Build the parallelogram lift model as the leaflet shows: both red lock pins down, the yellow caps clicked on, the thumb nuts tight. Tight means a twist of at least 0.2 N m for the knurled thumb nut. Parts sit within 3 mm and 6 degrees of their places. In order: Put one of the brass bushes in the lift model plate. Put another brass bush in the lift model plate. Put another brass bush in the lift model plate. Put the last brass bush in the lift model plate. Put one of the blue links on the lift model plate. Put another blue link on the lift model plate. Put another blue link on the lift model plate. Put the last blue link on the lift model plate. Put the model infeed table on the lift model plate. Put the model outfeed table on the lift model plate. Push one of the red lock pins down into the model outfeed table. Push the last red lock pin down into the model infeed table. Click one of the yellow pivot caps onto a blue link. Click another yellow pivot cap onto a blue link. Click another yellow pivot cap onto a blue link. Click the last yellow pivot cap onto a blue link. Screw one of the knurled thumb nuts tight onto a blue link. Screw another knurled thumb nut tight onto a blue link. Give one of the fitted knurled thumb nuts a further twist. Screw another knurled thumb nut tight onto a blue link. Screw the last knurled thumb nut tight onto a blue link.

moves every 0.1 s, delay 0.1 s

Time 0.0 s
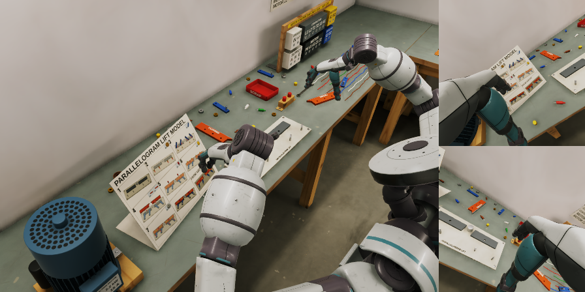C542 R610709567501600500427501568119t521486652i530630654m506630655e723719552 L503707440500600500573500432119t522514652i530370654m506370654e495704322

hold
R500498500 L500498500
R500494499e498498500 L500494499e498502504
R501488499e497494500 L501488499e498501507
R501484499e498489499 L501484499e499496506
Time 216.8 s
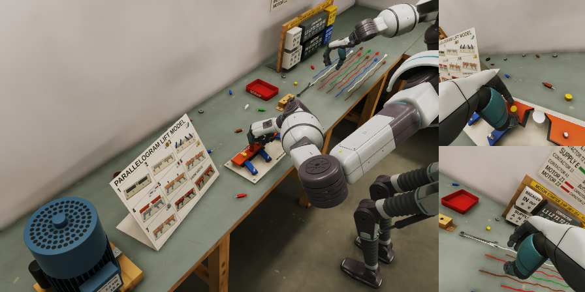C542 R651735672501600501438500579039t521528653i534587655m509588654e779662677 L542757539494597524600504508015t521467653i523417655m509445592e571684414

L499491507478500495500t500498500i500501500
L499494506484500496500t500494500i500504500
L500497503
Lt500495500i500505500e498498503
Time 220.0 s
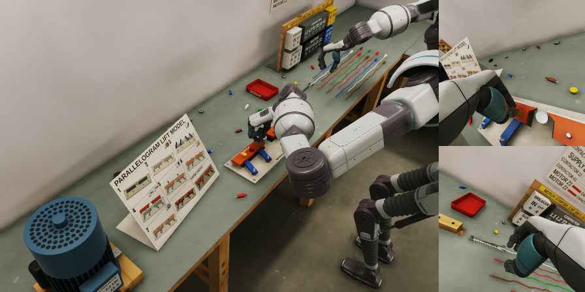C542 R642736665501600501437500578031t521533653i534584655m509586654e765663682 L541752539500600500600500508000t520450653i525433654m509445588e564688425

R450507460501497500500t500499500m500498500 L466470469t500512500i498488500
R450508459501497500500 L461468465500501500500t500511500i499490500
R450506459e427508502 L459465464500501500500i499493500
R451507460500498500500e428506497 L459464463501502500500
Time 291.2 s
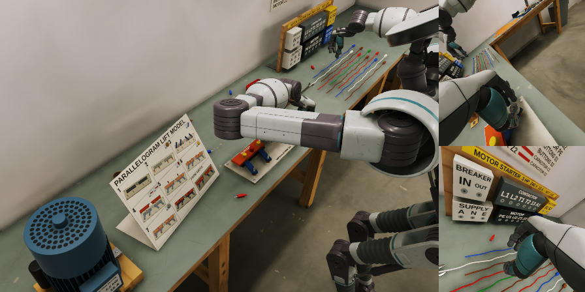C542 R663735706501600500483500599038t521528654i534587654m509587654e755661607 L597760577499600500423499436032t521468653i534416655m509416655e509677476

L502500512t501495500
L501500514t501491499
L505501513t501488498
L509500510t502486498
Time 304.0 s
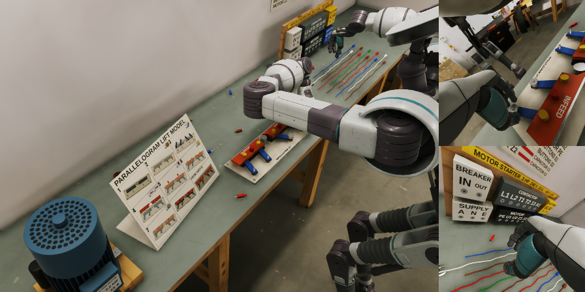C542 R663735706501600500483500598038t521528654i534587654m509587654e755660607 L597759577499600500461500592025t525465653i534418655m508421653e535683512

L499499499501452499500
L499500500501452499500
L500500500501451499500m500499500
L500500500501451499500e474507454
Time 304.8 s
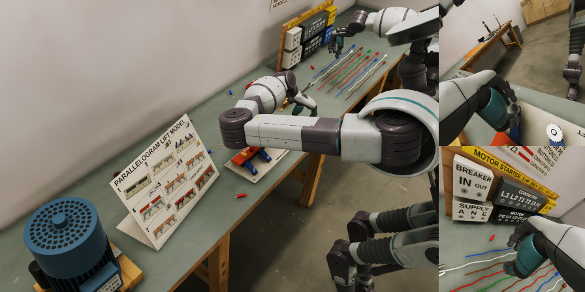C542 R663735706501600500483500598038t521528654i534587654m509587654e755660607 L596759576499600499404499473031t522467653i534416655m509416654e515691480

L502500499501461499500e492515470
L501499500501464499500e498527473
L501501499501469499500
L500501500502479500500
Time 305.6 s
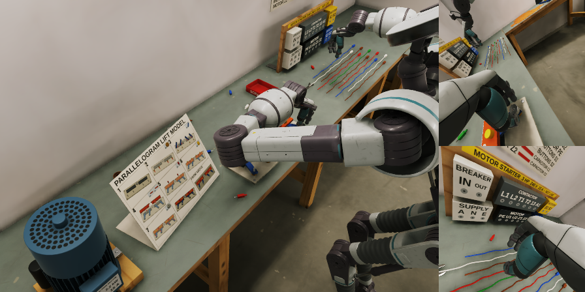C542 R663735706501600500483500599038t521528654i534587654m509587654e755660607 L597761576500600500442500418031t522467653i534416655m509416654e511698466

Lt499496500i500506500m500504500
Lt500496500i500506500m500504500
Lt500501500i500506500m500504500
Lm500504500
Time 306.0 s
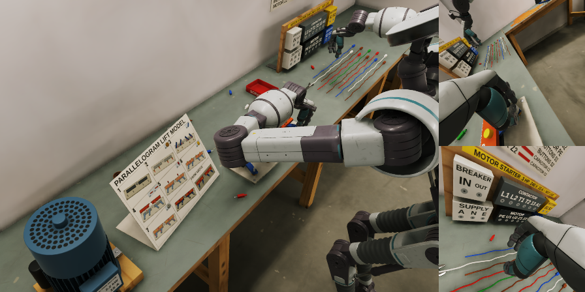C542 R663735706501600500483500599038t521528654i534587654m509587654e755660607 L597761576500600500442500419024t521465653i534421655m509420654e511698466

Lt500499500i500502499m500501500
Lt501486497i499507497m500504498
Lt502479495i498510497m500507497
Lt502481495m500506497
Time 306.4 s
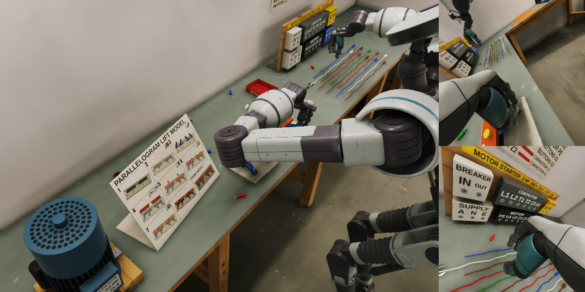C542 R663735706501600500483500599038t521528654i534587654m509587654e755660607 L597761576500600500442500419021t521465653i534424654m509423654e511698466

Lt502480494i498512496m500505498
Lt503479493i498513495m499506497
Lt503477492i498514495m499507497
Lt504473491i498516495m499509497
L500500501500506500500t504471490i497517494m500510496
L500500501500517500500t505470489
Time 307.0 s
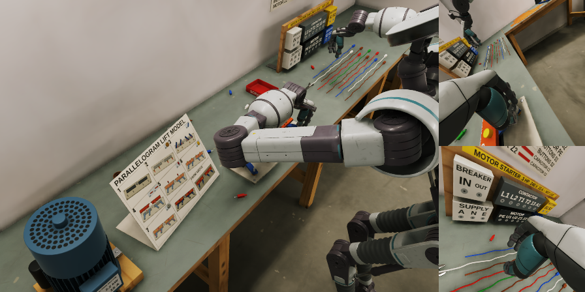C542 R663735706501600500483500598038t521528654i534587654m509587654e755660607 L597762576500600500441500419015t520462653i534425655m508427653e511698466

L500500500500527500500t504474492i497515495m500508497e498480515
L501500500500533500500t502476492m500506497
L501500500500536500500t499478493i497516495m500505498
L501500500500540500500t496481494i498513496m501503499e512501527
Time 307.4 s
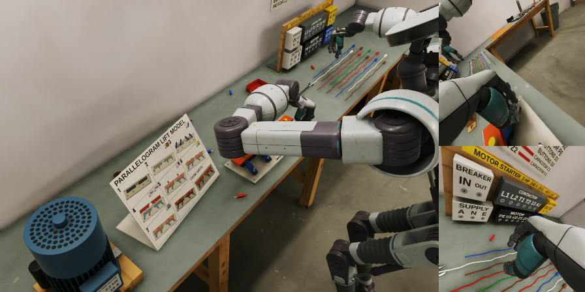C542 R663735706501600500483500599038t521528654i534587654m509587654e755661607 L596762577500600500415500447015t527461653i534423655m508429652e511693471

L502500499500543500500t493484495i498512496m501501500
L502500499499546501500t489486495m501499500
L502500498499548501500t483488496i498512496m501496501e523499542
L502500497500550501500t480490497m501494502
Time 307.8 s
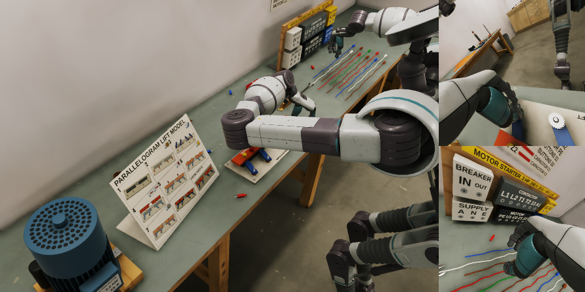C542 R663736706502600500483500599038t521528654i534587654m509587654e755661607 L596762577500600500400500505011t539459652i534421656m508433651e517694483

L501499497500550500500t477490497i498515495e526491544
L500499497500550501500t481491498i498513497m501495502
L500500497500550501500t491489497i498511497e527480543
L499501497500550501500t501487496e526477539
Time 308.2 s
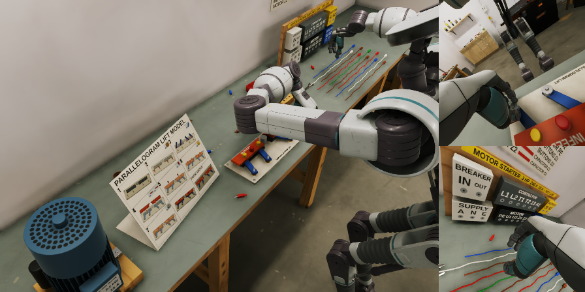C542 R663736706501600500483500599038t521528654i534587654m509587654e756661607 L597761577501600501426500567013t528461653i535421656m507432651e528691500

L498501497500550502500t500487496m501495502
L497502498500543502500m501494503
L496502499500533503500t498486496i498512497
L496502499500520503500t497485496i498514496m501494504
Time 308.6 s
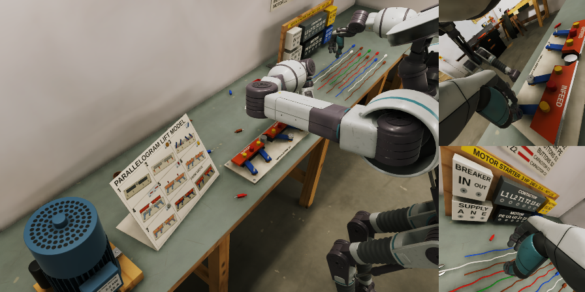C542 R663735706501600500483500599038t521528654i534587654m509587654e756660607 L598761577502600500480500598011t534459652i534420656m508435649e537685513

hold
Lt496487496m501493504
Lt495489496
L495503500t495491498i498510497
Lt498496499i499504499m500497502
L495501500t500500501i500499500m500499500
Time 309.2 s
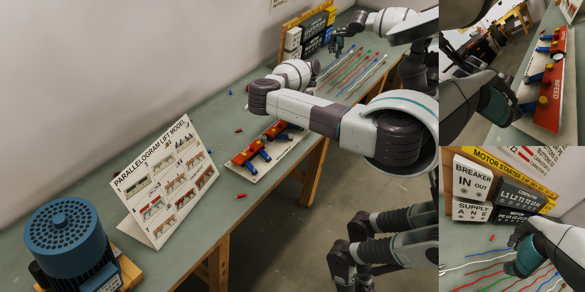C542 R663735706501600500483500599038t521528654i534587654m509587654e755660607 L598761576501600500492500600010t535459652i535421656m508435649e540683516

L495499500t500501500
L495496500i500499500
L495495499500494501500m500498501
L495494499500485501500t500502500i500498500m500496501
L496496499500476501500t497506500i500494499m500491501
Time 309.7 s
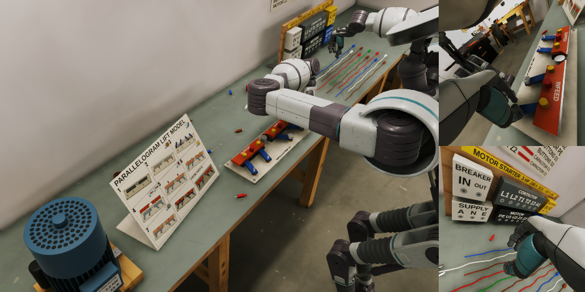C542 R663735706501600500483500599038t521528654i534587654m509587654e755660607 L597759576500600499487501599013t535460653i535419656m507433649e539683516

L498499499500469501500t492507500i499495499m501488503
L500501500500465500500t490505501i499498499m501489504e483512478
L499501500500464500500t491503500m501492503
L499500500500469500500t494501500m501495502
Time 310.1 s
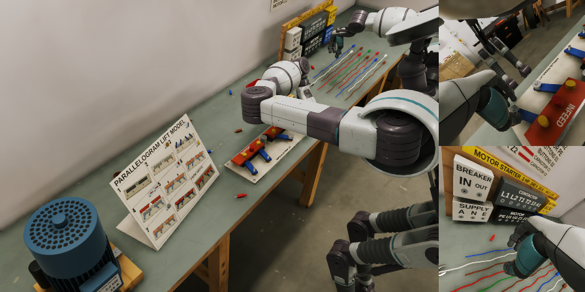C542 R663735706501600500483500598038t521528654i534587654m509587654e755660607 L597759576499600499445500584029t527467653i534415655m508420653e534687509

L499501500501476500500t496500500i500501500e485506481
L500502500501485500500
L500505500
L500505500t499500500
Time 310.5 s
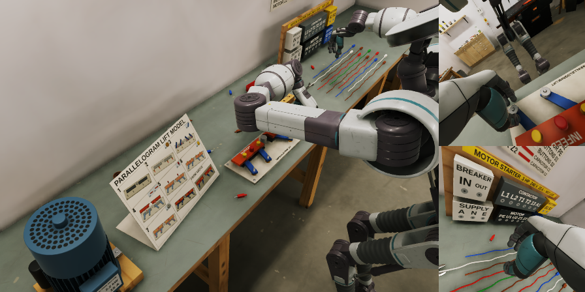C542 R663735706501600500483500598038t521528654i534587654m509587654e755661607 L597759576499600500423499564031t522467653i534416655m509417654e528690502

L500505500t499499500i500502500
Lt499495500i500506500m500504501
L500502500t500495500i500506500
Lt500495500i500507500m500505500
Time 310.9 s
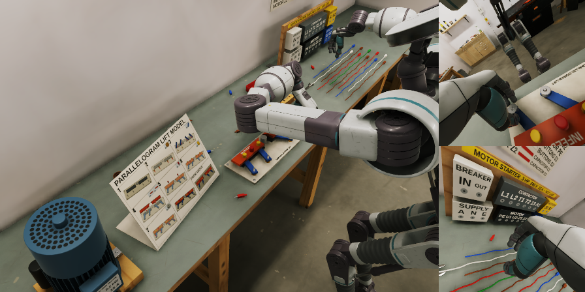C542 R663735706501600500483500599038t521528654i534587654m509587654e756661607 L597761576499600500423500564025t521465653i534420655m509419655e528691501

Lt500501500m500506500
L500500500t501489497i499506498m500505498
Lt502477492i498511495m499510495
Lt503471490i498513495m499511494
Lt502478493i498510497m499508496
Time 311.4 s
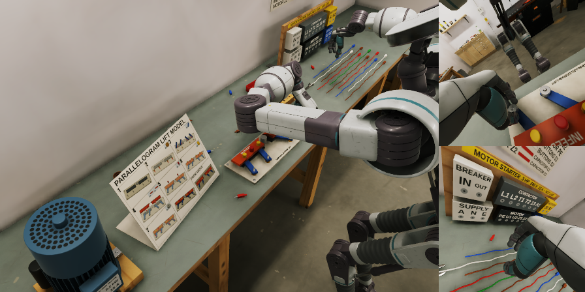C542 R663735706501600500483500599038t521528654i534587654m509587654e756661607 L597761576499600500423499564018t521462653i534424654m509423654e528691501

Lt502478493i498510497
Lm500509496
Li498511496
Lt503475491i498512495m500510495
Lt502480494i498510497m500508497
L501500500500506499500t502481494
L501500501500513499500t502480494
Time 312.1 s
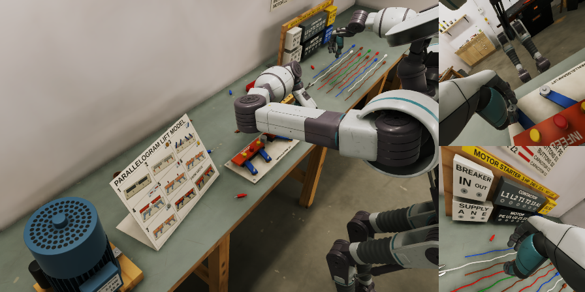C542 R663735706501600500483500599038t521528654i534587654m509587654e756661607 L597761576499600500423499564017t521461653i534424654m509423654e528691501

L501501501500522500500t502479493e513494518
L501501500500530500500t501477492i498512496m499509496
L501501500500535501500t501475491i498513495m499510496e519488524
L500501500500536501500t499474491i498514495
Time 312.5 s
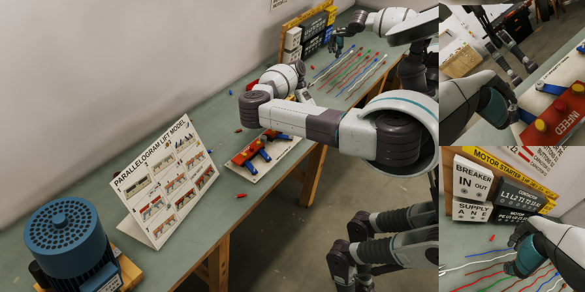C542 R663735706501600500483500599038t521528654i534587654m509587654e756661607 L597761576500600500444500583016t525461653i533423655m509425654e533689507

L500500500500532501500t496474490i498515494
L499500499500525501500i498517494e510491514
L499500499500515501500t491476491m501506497
Lt489477491m501505497
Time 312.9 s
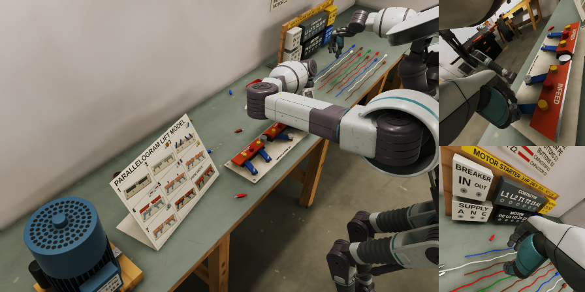C542 R663735706501600500483500599038t521528654i534587654m509587654e756660607 L597761577500600500485500599013t531458652i533422655m507428653e539686515

L498500499
Lt486477491
Lt489481493i498514495m501504498
L498495499t495492497i499506498m500502499
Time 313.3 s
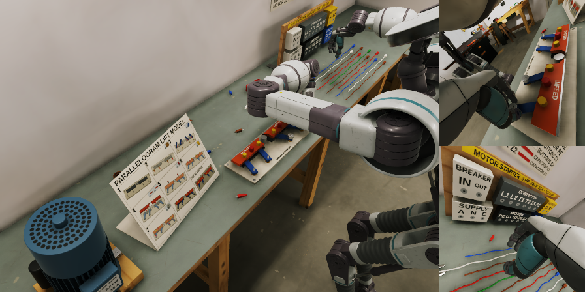C542 R663735706501600500483500599038t521528654i534587654m509587654e756661607 L598761577500600500489500599013t531458652i534422655m507428653e539685515

L498488499t501500500i500499500m500499500
L498481499t500501500
L499477499500501500500
L500481500t498503500m500497500e498487501
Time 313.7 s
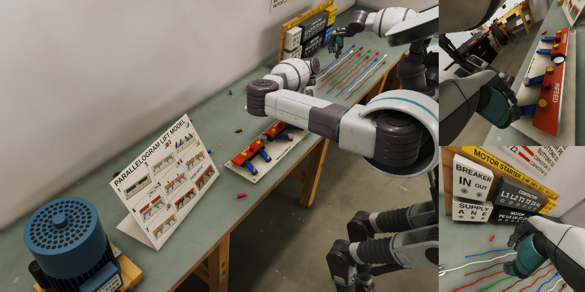C542 R662735706501600500483500598038t521528654i534587654m509587654e755661607 L597757576500600500490500599013t531458652i534422654m507427653e538683515

L500487501t494503501m501496501
L500494501t493503501m501495501
L500498500t494502501m501497501
Lt496501501m501498501
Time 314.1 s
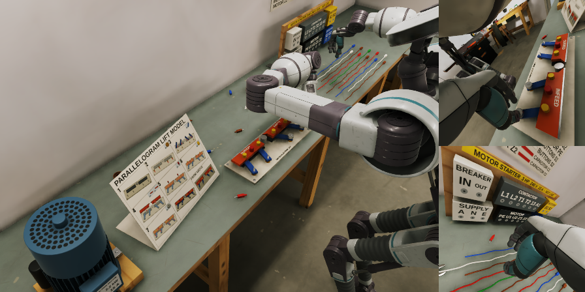C542 R663735706501600500483500599038t521528654i534587654m509587654e755660607 L597751576500600500490500600019t526462653i534421654m508423653e538679515

hold
hold
B493501500
B480504500
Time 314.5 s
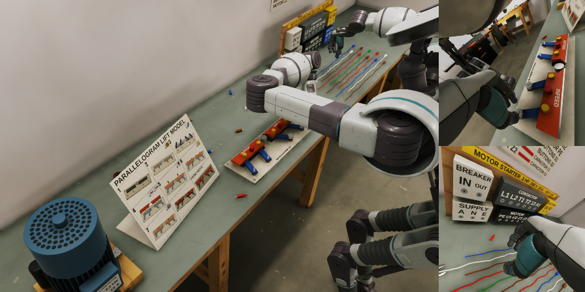C542 R663735706501600500483500599038t521528654i534587654m509587654e755660607 L597751576500600500490500600021t522463654i534421654m509421654e538679515

B467507499
B463508499
B471507499
Lt499501500
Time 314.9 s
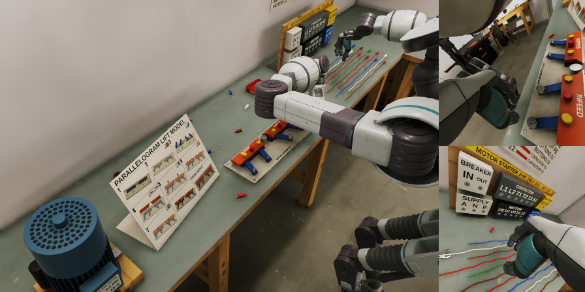C542 R672735695501600500483500599038t521528654i534587654m509587654e762660598 L606751566500600500491500600021t522463654i534421654m509421654e545679507

hold
hold
hold
hold
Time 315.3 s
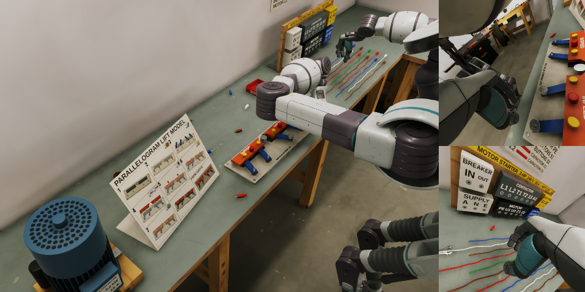C542 R671737695502600500483500599038t521528654i534587654m509587654e765660595 L605752566500600500490500600022t521464654i534421654m509421654e546679504

hold
hold
hold
hold
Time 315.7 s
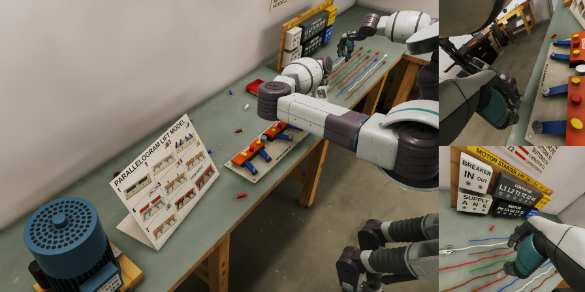C542 R672735694501600501483500599038t521528654i534587654m509587654e765660595 L606751565500600500491500600022t521464654i534421654m509421654e547679504

hold
L497499498500495500500e496492498
L493500497500488500500t500503500i500496500m500496500e491484495
L486501496500480500500t500504500i500495500m500495500e483490485
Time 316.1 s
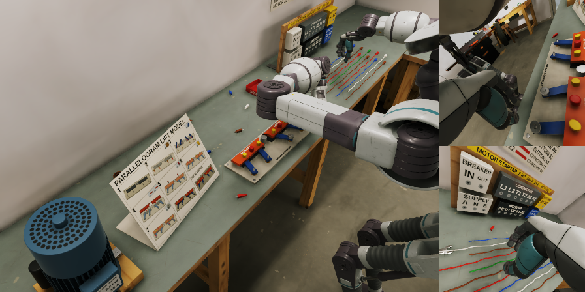C542 R672735694501600500483500599038t521528654i534587654m509587654e764660595 L605751564500600500486500599022t521464654i534421654m509421654e546678504

L481502495500474500500e478502477
L476502493500468499500e473509469
L475502492500464499500e470508463
L475503492500463499500e470514457
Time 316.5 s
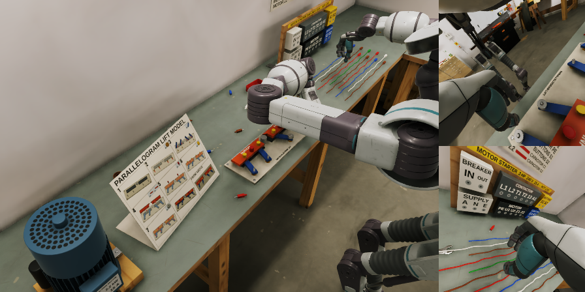C542 R672735694501600500483500599038t521528654i534587654m509587654e764661595 L597752562499600500449500586031t521467654i534416654m509416654e538677496

L475503492500463499500
L474504492500463499500
L475504493500464499500
L479504494500469500500e480505460
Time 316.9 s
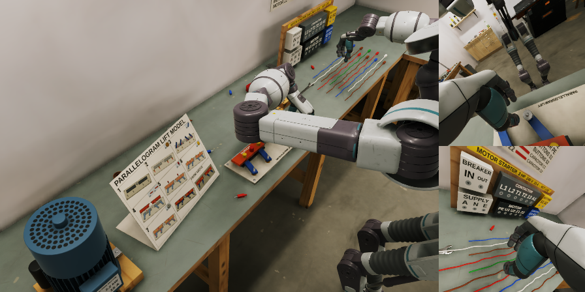C542 R672735694501600500483500599038t521528654i534587654m509587654e765660595 L587753559500600500412500548031t521467654i534416654m509416654e526682478

L484505495500476500500e485502468
L489506496501485499500e491502479
L494509498501493499500
L497507500
